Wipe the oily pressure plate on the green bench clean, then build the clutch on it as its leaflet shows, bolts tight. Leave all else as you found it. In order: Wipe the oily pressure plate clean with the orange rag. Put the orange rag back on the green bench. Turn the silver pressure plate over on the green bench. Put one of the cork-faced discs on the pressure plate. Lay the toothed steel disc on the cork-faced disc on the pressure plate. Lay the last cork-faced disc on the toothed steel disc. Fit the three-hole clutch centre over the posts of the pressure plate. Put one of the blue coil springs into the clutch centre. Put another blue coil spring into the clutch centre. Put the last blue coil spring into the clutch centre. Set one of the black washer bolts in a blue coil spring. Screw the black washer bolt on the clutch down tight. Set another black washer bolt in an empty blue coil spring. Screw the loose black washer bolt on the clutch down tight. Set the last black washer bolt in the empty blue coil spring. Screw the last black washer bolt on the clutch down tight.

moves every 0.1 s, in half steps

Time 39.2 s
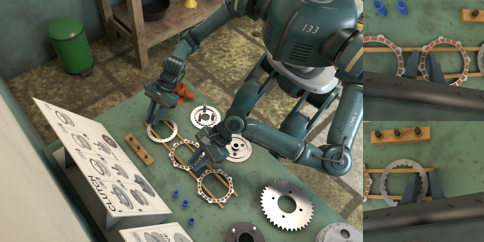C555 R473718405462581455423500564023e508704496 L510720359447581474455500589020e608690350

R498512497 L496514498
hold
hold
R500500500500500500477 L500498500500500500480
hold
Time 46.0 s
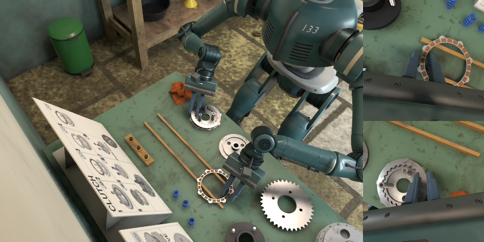C555 R510716413475580445405490529013e510705509 L536721333462581455423500564019e629690344

R500500500 L500502500
L500500500
L500500500500500500481
hold
hold
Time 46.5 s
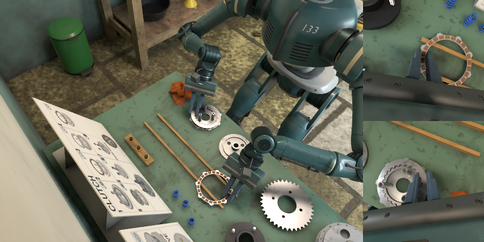C555 R510716413475580445405490529013e510705509 L536721333462581455423500564011e629690344

hold
hold
hold
R500500500500500500510 L499478503
R500496500500500500506 L497458514498506501500e492480491
R500478500 L490452541497518499500
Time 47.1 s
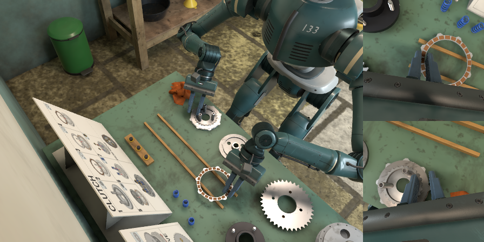C555 R510716413475580445405490529019e510705509 L536716335461580455425500566010e628688344

R498456501 L482460571497532499500
R486444504 L473464600496546498500
R469442507497502499500 L469466619495556499500
R438448514492506498500 L468468629495560499500
R409456519489510497500 L466472634495562499500
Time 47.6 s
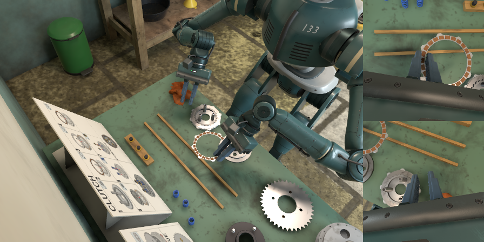C555 R501702415475578443405492532019e505700508 L528707364446580474462504592010e621686344

R392462522486514497500 L466476634495562499500
R391466523486514497500e493482539 L468484633496560498500
R398474521489512497500 L472492621496554498500
R411484518490510499500 L476498605496548498500
R435488513493508500500 L485514572497534499500
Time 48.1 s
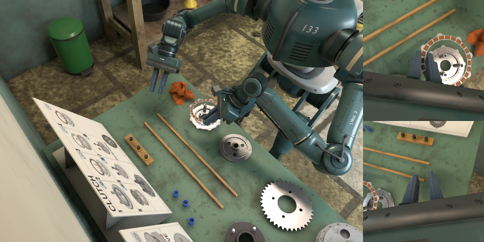C555 R476695421470573438409499542019e502695517 L520704395441581499510509599010e606686349

R461494509495504499500 L490524541500518500500
R481496504497502499500 L496520516500508500500
hold
hold
hold
L502502499502506499500
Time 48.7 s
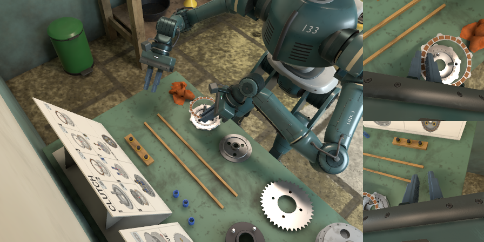C555 R472694421470572437410500543019e502694519 L519707398441581502516509598010e605687350

L504504500502512499500
L504518500501512502500
L503532501500510500500
L500540500
L497538499
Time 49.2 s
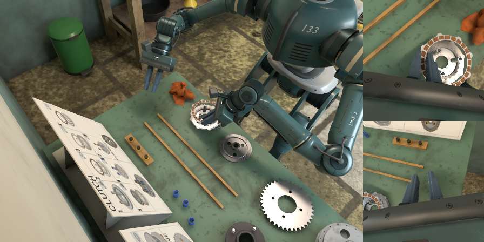C555 R472694421470572437410500543019e502694519 L520713398442581508524508597010e608689350

L500530500
L500520500
L500510500
L500504500
hold
hold
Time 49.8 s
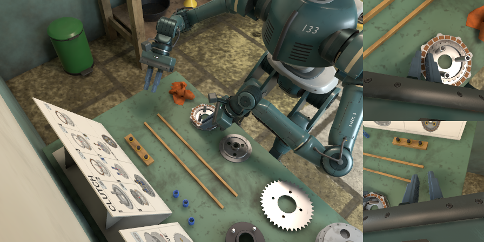C555 R472694421470572437410500543019e502694519 L520718398442581508524508597010e610691350

R508500474498496501515 L500500500501500502510
R515500447496490500500 L500496500501500502506
R522500417494482501500 L500476500
R527500397492478502500 L503454498
R533504384489476502500 L517446490501502502500
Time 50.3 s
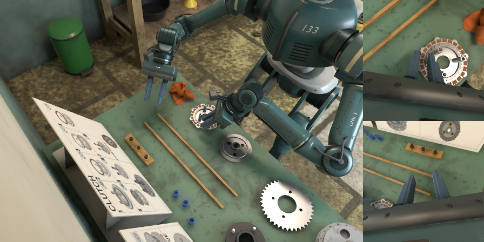C555 R476694406477569432405501533034e501696506 L520713398441580508524508597016e609689350

R535506383489476502500 L537452476504504507500
R534510382490474503500 L563468458507506512500
R534512382490474503500 L584486443511508514540
R534514382489476502500 L595500436512510516540e673470466
R533516384489476502500e522496412 L596506438513510518540
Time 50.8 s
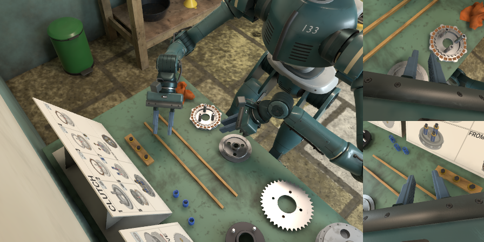C555 R485697375493563422401501510034e503696483 L537706387434573517529504596026e636684341

R532522385489476502500e527492412 L589514442512508516540
R533526387491476501500e528486414 L574522449511508514540
R528530395491478501500e530482417 L537528469506506510540
R524534407492482502500 L504532488502502503540
R514534433 L492522502502500499535
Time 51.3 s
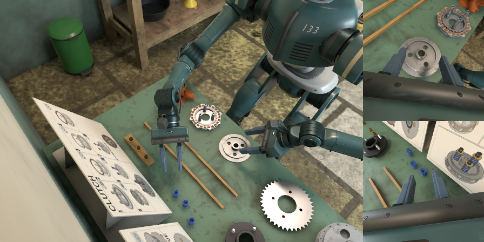C555 R494704347509557418401500490034e511692461 L552712377428564526534500594071e664675342

R506528464498496501500
R501516486 L500500500500500500500
hold
hold
hold
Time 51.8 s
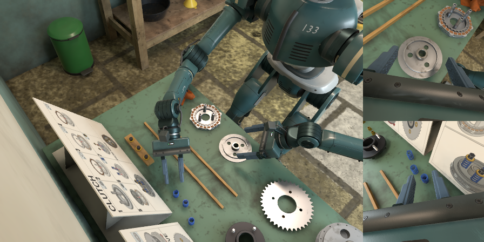C555 R495708342510556418401499488034e513691457 L551713377428564526534500594097e663675342

R502512487 L488512503
R503522475499502498500 L478524506
R505528474 L478530506
R504526484 L481526504
R503522489 L486522504
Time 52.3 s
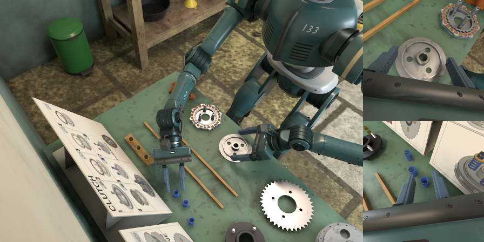C555 R496714337510555417401500488034e516690453 L547719378428564526534500594097e659680343

R500520493 L492518502
R500512496 L497510502
hold
hold
R500498500500500500466 L500500500500500500460
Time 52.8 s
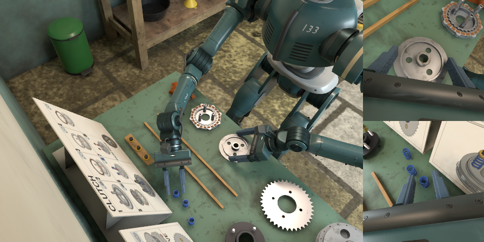C555 R496716336510556417401500488034e517690452 L546720379428564526534500594097e657682343

L499500498500500500460
L500500500500500500460
L500500500500500500460
L500500500500500500490
L500500500500500500490
L500500500500500500490
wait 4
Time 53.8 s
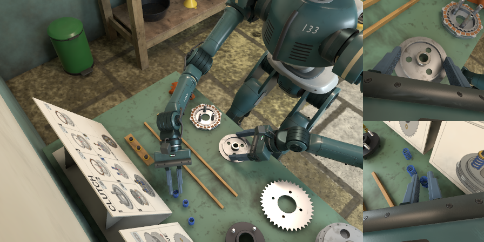C555 R496716336510556417401500488017e517690452 L546720379428564526534500594086e657682343

L499480503
L497460507499504498500
L484446524498516501500
L468446545498530501500
L453444565500544500500
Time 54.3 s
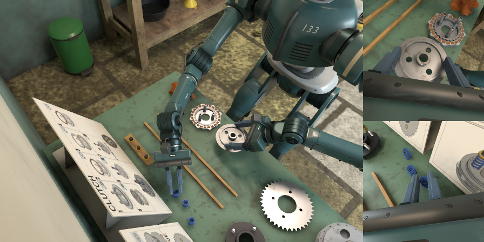C555 R496716336510556417401500488017e517690452 L541710385433564536548500588086e651681341

L445444579500554500500
L439460590498560501500
L437478594498560501500
L443492583500554500500
L454500567501546502500
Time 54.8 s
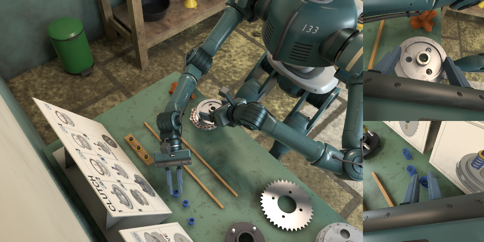C555 R496716336510556417401500488017e517690452 L526703407460564565585500553086e618684344

L472516542501530502500
L486526523498516501500
L493520509
hold
hold
hold
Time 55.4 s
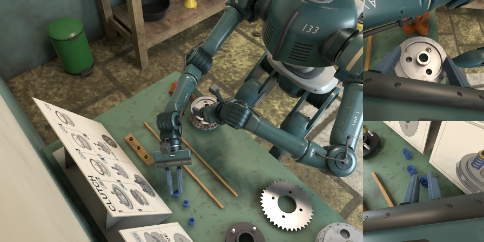C555 R496716336510556417401500488017e517690452 L523706412467565569590500543086e609686348

L501506497503498501500
L501512497505496501500
L499516498505496501500
L499516498
L500526500
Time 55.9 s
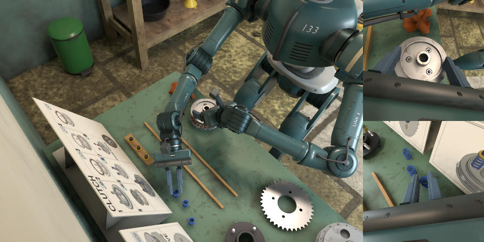C555 R496716336510556417401500488017e517690452 L522710411465562570589500545086e611688348

L500532500
L500530500
L500524500
L500514500
hold
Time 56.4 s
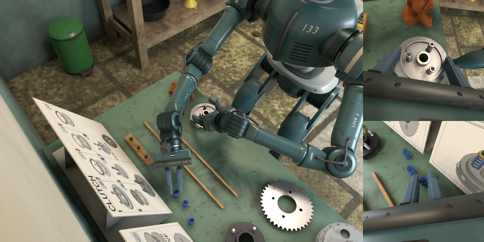C555 R496716336510556417401500488017e517690452 L523716411465562570589500545086e612691350

hold
L500502500500500500511
hold
hold
L500500500
L500496500
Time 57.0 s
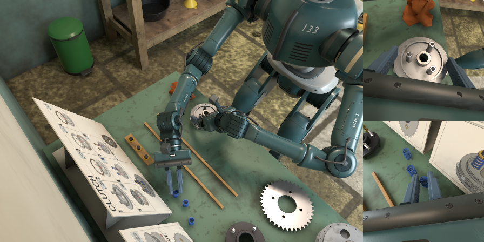C555 R496716336510556417401500488017e517690452 L523717411465562570589500545097e612691350

L501476497
L504454491498498501500
L504444472498490501500
L504448451500476500500
L502454422500460500500
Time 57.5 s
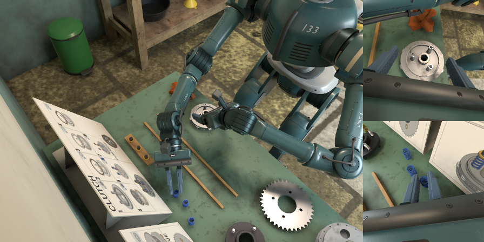C555 R496716336510555417401500488017e517690452 L523706406459563566585500553097e615686346

R501498502 L504458397500446500500
R504482507 L506462378502436499500
R508464516500498500500 L506466370502432499500
R522458545500496500500 L507470372500432500500
R537466578500494500500 L509476378500436500500
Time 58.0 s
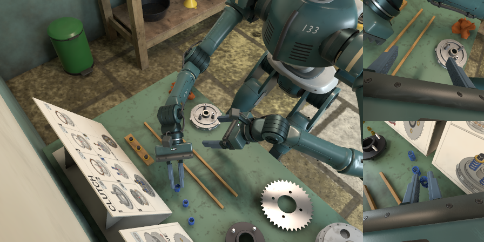C555 R498709340510556418401500487017e514692457 L525696375430563534544500590097e634679339

R548472600499492498500 L507482398501446502500
R552472606499492498500e485546593 L506490420503458501500
R554474610501492497500e492540591 L505494446500472500500
R555478612502492499500e494532592 L503496466500482500500
R553482613500490500500 L501498486
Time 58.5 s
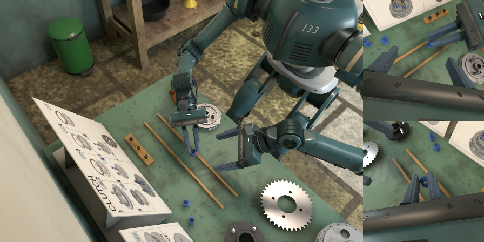C555 R511702368515555418402500482017e510703481 L527693356422563509511500599097e641676338

R553484613499490498500
R553486613501490497500 L500502500
R555488612501492497500
R553494608500492500500
R548498600500492500500
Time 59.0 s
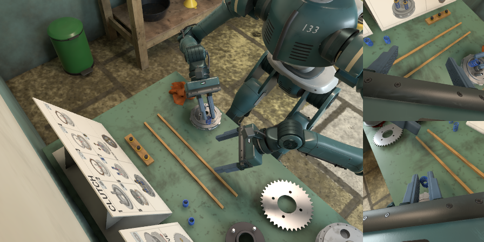C555 R524699397521555419403500475017e510706507 L527694355422563508511500599097e641676338

R533510571
R519522540499496498500
R506518515
R502508503
hold
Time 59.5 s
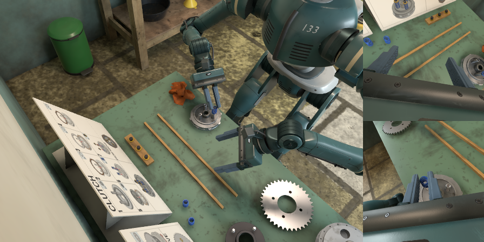C555 R529702407524555420404500472017e513705519 L527694355422563508511500599097e641676338

hold
R497508499503500501500
R496516500504500500500
R497524499
R500530500
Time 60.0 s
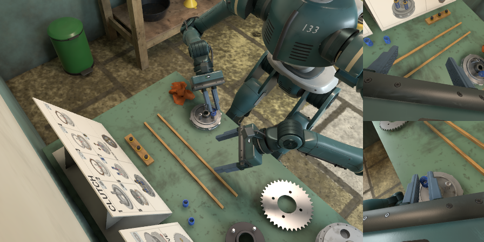C555 R529706407524556421404501472017e513706519 L527694355422563508511500599097e641676338

R500532500
R500530500
R500518500
R500506500
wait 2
R500500500500500500500
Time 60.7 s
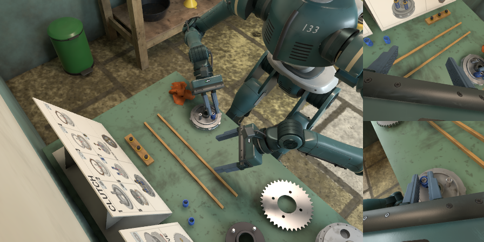C555 R529710407524555420404501472017e515707521 L527694355422563508511500599097e641676338

hold
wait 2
R500500500500500500511 L486506476499496498460
R498498501 L468514450499492498460
R489482509503504498500 L451526422501488497460
R472464519503508498500 L442536407501486497460
